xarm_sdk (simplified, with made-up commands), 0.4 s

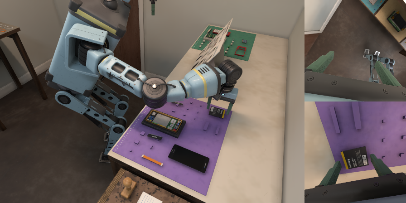R 642 -360 32, 0 0 -100, -91 41 -1, 78. L 345 429 209, 0 0 -100, 0 -100 0, 110. Base. Camera 332 -1022 689, 0 74 -68, 100 0 0
right.set_servo_cartesian([641.5, -360.0, 32.4, -179.7, -0.1, -114.4])
right.set_gripper_position(605)
left.set_servo_cartesian([345.5, 428.9, 208.5, 180.0, 0.0, 0.1])
left.set_gripper_position(850)
base.move(0.0, 0.0, 0.0)

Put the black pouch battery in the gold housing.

right.set_servo_cartesian([641.5, -360.2, 21.0, -179.6, -0.1, -114.5])
left.set_servo_cartesian([345.4, 428.9, 208.5, 180.0, 0.0, 0.0])
